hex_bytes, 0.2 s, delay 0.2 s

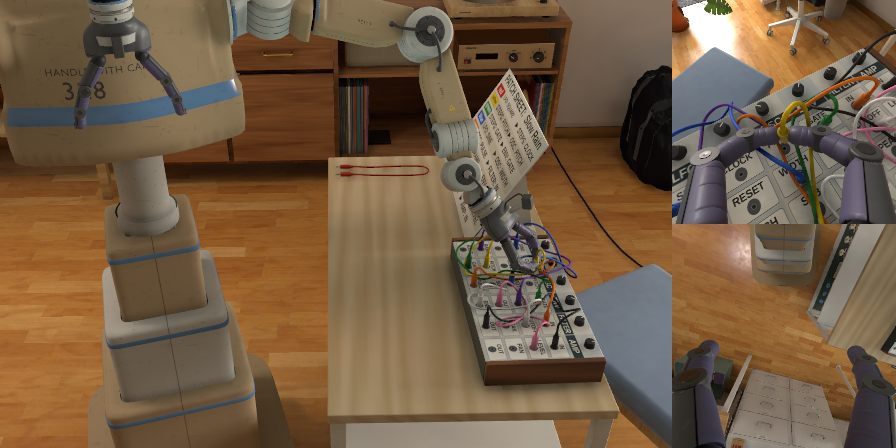R -317 493 1021, 0 100 0, 96 0 28, 126, tips 0 -74 146, 0 74 147. L 378 893 1150, 65 69 -32, -44 0 -90, 5, tips 0 11 130, 0 -11 131. Base. Camera 1732, -1 57 82, 100 2 0

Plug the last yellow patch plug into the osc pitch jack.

8008008008008008000008008008008008008007A47FD84B800800800FFF800800800800800800800800800
